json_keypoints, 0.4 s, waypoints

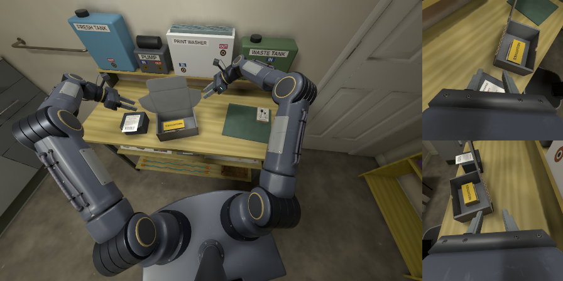R 659 -115 173, 16 73 -66, 97 -25 -3, 44. L 653 265 162, 16 -66 -74, -96 -27 4, 44. Base. Camera 42 -14 674, 53 -11 -84, -21 -98 0
{"right": {"points": [639.9, -202.8, 252.6, 628.6, -107.4, 173.9, 690.3, -123.1, 171.8]}, "left": {"points": [634.1, 344.0, 250.8, 622.1, 256.3, 163.7, 683.5, 273.7, 161.1]}, "base": [0.0, 0.0, 0.000]}

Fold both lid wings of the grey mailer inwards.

{"right": {"points": [635.7, -160.6, 252.1, 624.3, -65.2, 173.5, 685.9, -80.9, 171.3]}, "left": {"points": [630.8, 301.2, 249.8, 618.8, 213.4, 162.7, 680.2, 230.8, 160.1]}, "base": [0.0, -0.2, 0.000]}
